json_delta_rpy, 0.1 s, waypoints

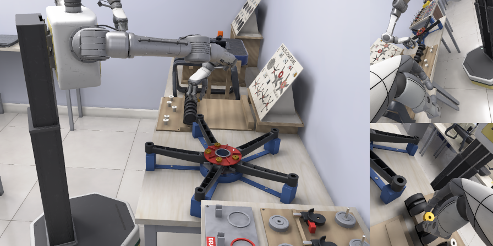R 589 -51 920, 1 1 -100, -98 -20 -1, 17, tips 16 34 134, 26 67 136, 7 68 135, -11 47 60. L 365 580 1092, 0 0 -100, -17 99 0, 4, tips 17 -36 122, 19 -66 124, 7 -47 80, -11 -43 71. Base. Camera -117 -1516 1620, 36 81 -46, 92 -38 4

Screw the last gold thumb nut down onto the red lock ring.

{"right": {"position": {"x": -2.7, "y": -32.0, "z": 0.2}, "rotation": {"roll": -0.5, "pitch": 0.6, "yaw": 12.4}, "grip": 0.03, "thumb": {"thumb_x": 0.8, "thumb_y": 13.7, "thumb_z": -4.1}, "index": {"index_x": -1.4, "index_y": -7.3, "index_z": -2.1}, "middle": {"middle_x": -0.3, "middle_y": -6.3, "middle_z": -2.2}, "ring": {"ring_x": 0.0, "ring_y": -0.6, "ring_z": 0.1}}, "left": {"position": {"x": 0.1, "y": -0.2, "z": 0.1}, "rotation": {"roll": 0.2, "pitch": 0.2, "yaw": 0.2}, "grip": 0.03, "thumb": {"thumb_x": -0.2, "thumb_y": 0.1, "thumb_z": 0.0}, "index": {"index_x": -0.3, "index_y": 0.3, "index_z": 0.0}, "middle": {"middle_x": 0.0, "middle_y": -0.1, "middle_z": 0.2}, "ring": {"ring_x": 0.0, "ring_y": -0.2, "ring_z": -0.3}}, "base": {"forward": 0.1, "left": -0.2, "turn_left": 0.0}}
